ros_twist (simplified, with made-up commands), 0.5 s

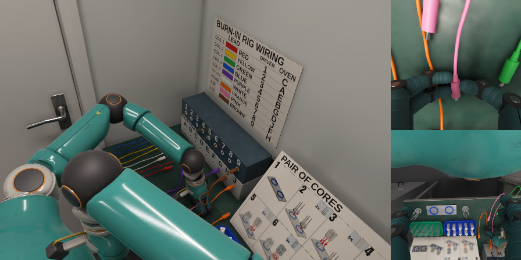R 197 -64 326, 1 0 -100, 0 100 0, 126, tips 0 -75 146, 12 74 147, -12 74 147. L 529 154 0, 14 -4 -99, -1 100 -4, 9, tips 0 14 129, 12 -12 130, -12 -13 131. Base. Camera 169 -316 840, 43 63 -64, 85 -52 6

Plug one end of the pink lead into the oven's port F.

right_twist: {linear: {x: 0.000, y: 0.000, z: 0.000}, angular: {x: 0.00, y: 0.00, z: 0.00}}
right_gripper: {position: 0.126}
right_thumb: {thumb_x: 0.000, thumb_y: 0.000, thumb_z: 0.000}
right_index: {index_x: 0.000, index_y: 0.000, index_z: 0.000}
right_middle: {middle_x: 0.000, middle_y: 0.000, middle_z: 0.000}
left_twist: {linear: {x: 0.000, y: 0.001, z: -0.002}, angular: {x: 0.00, y: 0.00, z: 0.00}}
left_gripper: {position: 0.000}
left_thumb: {thumb_x: 0.000, thumb_y: -0.017, thumb_z: -0.013}
left_index: {index_x: 0.000, index_y: 0.016, index_z: -0.010}
left_middle: {middle_x: 0.000, middle_y: 0.016, middle_z: -0.010}
cmd_vel: {linear: {x: 0.000, y: 0.000}, angular: {z: 0.000}}
